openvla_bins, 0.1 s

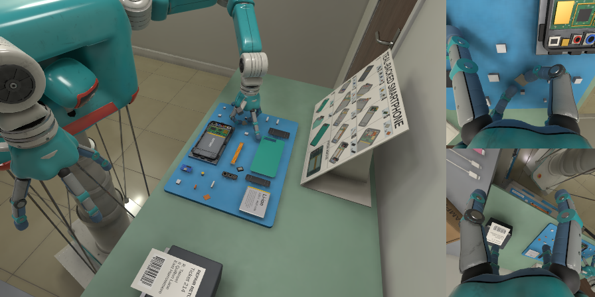R -252 70 431, -6 71 70, 59 -54 60, 126, tips 0 -73 123, 72 0 123, 0 72 123, -72 0 123. L 74 -90 913, -6 71 70, -92 24 -32, 21, tips 0 17 111, 95 0 110, 0 -17 111, -97 0 108. Camera 592, 6 -71 -70

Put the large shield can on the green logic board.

128 128 128 128 128 128 255 128 128 128 128 128 128 128 128 128 128 128 128 128 129 129 128 128 128 42 128 128 128 128 128 128 128 128 128 128 128 128
